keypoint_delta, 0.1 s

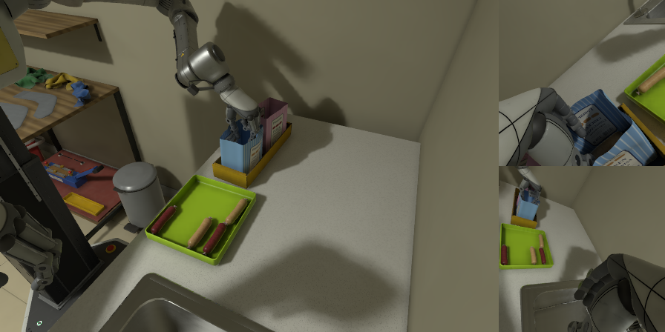R -291 335 202, 0 100 0, 94 0 35, 31, tips 15 27 134, 25 74 136, 6 74 135, -11 75 132. L -23 497 727, 2 100 3, -87 0 50, 15, tips 15 -29 134, 17 -73 136, 7 -47 80, -11 -44 71. Base. Camera 607, -1 64 77, 100 1 0

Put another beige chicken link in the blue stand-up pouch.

R500500500t500500500i500500500m500500500r500500500 L500500500496500502504500498t501500500i500500500m500500500r500500500 B500500500
